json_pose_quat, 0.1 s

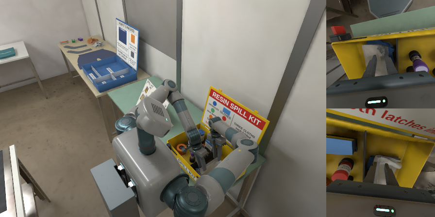R 589 54 948, -9 -31 -95, -1 -95 31, 30. L 454 55 948, 9 -31 -95, 1 95 -31, 30. Base. Camera -180 -486 2094, 43 65 -63, 82 -57 -4
{"right": {"position": [0.589, 0.054, 0.948], "rotation": [0.157, 0.987, -0.010, -0.043], "gripper": 0.030}, "left": {"position": [0.454, 0.055, 0.948], "rotation": [0.043, -0.003, 0.986, -0.158], "gripper": 0.030}, "base": [0.000, 0.000, 0.000]}

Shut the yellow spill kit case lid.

{"right": {"position": [0.588, 0.063, 0.972]}, "left": {"position": [0.454, 0.065, 0.972], "rotation": [0.044, -0.002, 0.986, -0.158]}}
